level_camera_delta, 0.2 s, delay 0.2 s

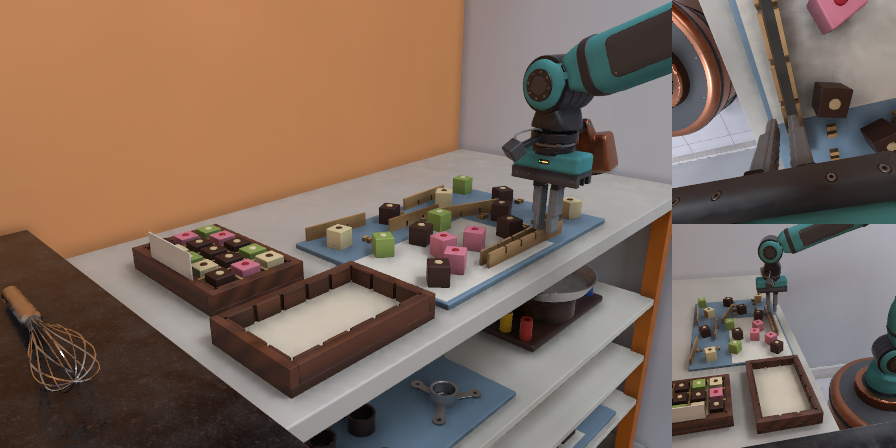R 333 327 891, 0 100 0, -67 0 75, 12. Camera 371, -1 34 94, 100 3 0

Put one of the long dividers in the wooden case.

R500510501
